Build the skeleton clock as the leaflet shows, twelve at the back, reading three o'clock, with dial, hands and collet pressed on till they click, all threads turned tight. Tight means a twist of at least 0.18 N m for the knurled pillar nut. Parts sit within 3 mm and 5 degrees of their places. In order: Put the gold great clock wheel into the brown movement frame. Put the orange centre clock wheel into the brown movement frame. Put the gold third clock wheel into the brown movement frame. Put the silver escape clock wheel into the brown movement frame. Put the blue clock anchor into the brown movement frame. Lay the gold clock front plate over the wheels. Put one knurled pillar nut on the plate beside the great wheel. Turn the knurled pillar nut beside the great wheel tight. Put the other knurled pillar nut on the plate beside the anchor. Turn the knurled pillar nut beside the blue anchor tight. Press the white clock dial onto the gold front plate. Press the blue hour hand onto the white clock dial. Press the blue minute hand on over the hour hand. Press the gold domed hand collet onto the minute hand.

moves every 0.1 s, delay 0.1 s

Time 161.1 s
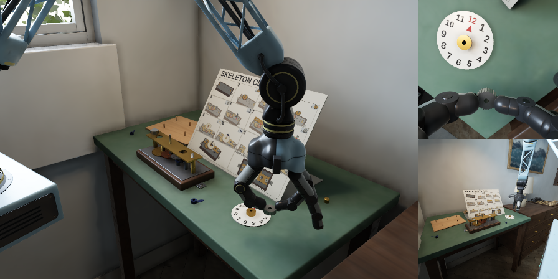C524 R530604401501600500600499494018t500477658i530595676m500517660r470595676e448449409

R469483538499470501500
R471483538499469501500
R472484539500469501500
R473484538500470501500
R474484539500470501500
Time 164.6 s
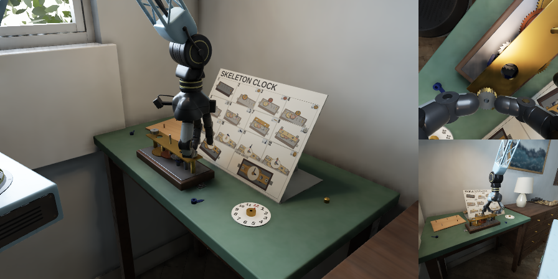C524 R488600456500600500521500598018t500477658i530594676m500517660r470595676e427442415

R501500500500520500500
R501500500500538500500
R501500500500546500500
R501500500500547500500
R501500500500547499500
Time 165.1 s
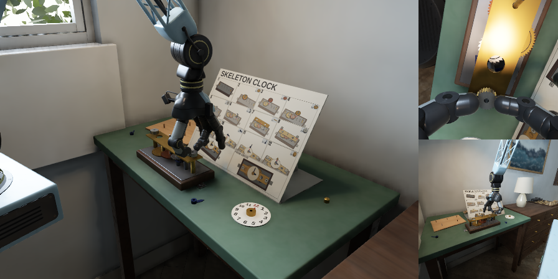C524 R489601456500600500575500566018t500477658i530594676m500517660r470595676e424442419

R501500500500547499500
R501500500500548500500
R501500500500548500500
R501500500500549500500e487504518
R500500500499549500500
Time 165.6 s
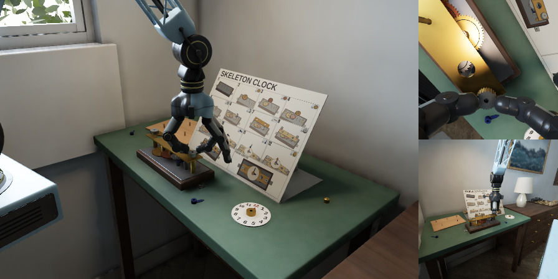C524 R489601456500600501598500481018t500477658i530594676m500517660r470595676e419444426

R500500500499549500500
R500500500500549499500
R500500500500549499500
R500500500499549500500
R500500500499549501500
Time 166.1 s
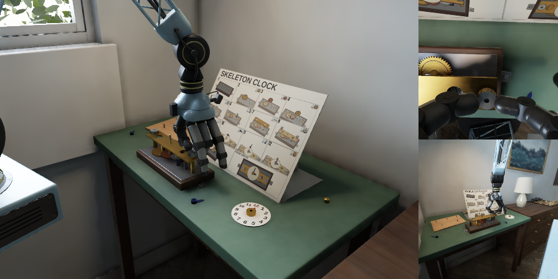C524 R489601455500600500543500410017t500477658i530594676m500518660r470595676e412447436

R500500500500549500500
R499500500500549500500
R499500500499549500500
R499500501499550500500
R499500501500547500500
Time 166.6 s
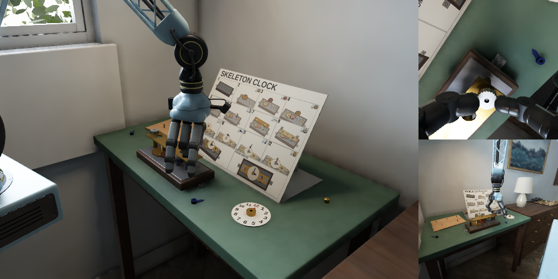C524 R489601455500600500453500412017t500477658i530594676m500518660r470595676e404452447

R499500501500530500500
R500500501499511500500
hold
R500500500500499500500
Rt500506497m500490496
